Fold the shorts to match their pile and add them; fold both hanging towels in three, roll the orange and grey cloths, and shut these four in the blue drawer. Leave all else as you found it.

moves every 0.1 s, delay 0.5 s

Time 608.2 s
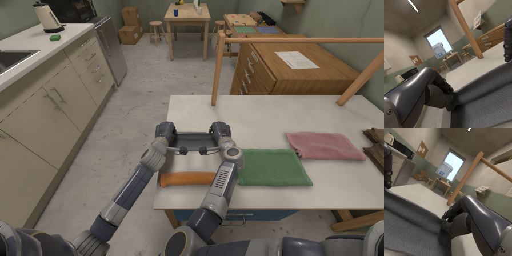C548 R524641367484579560500439580001t516534625i523550626m503550627r488547621l472549609e502616246 L478641367516578560500561421001t516465625i520449626m503450627r487453621l472451609e433634247 E500548

R500502494 L499502492
R500501496 L499502494
hold
hold
hold
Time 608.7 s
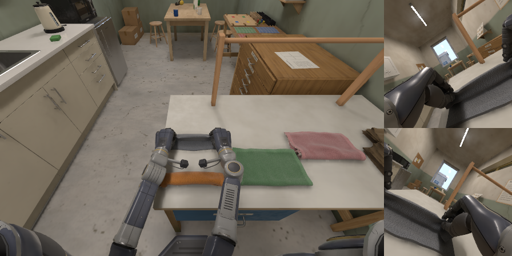C548 R524642363484571569500430572001t516534625i523550626m503550627r488547621l472549609e511624236 L478642363515571569500570429001t516465625i520449626m503450627r487453621l472451609e452635233 E500548

hold
hold
R500500498 L499499499
hold
hold
R500499499
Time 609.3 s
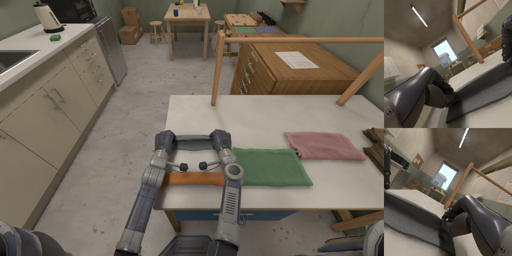C548 R524643362484570569500430571001t516534625i523550626m503550627r488547621l472549609e512624235 L478643361515570570500570429001t516465625i520449626m503450627r487453621l472451609e454635231 E500548

hold
R500500498 L500499498
R500501497 L500500496
R500502495 L501502494
R500503493499499500500 L501503493
R501504492 L501503492499500500500
R500504492e496496496 L500503491
R500504492499500499500e492494497 L500504491499500500500
